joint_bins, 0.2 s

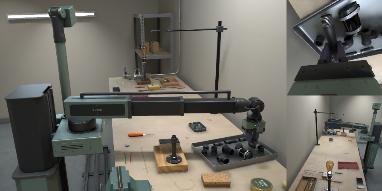R joints 9 233 226 0 -90 82, 897 -141 82, 0 0 -100, -100 3 0, 20. Torso joints 695. Base. Camera 238 -1284 705, 10 95 -30, 99 -11 -3

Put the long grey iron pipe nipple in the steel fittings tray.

127 129 129 128 128 129 0 128 128 128 128
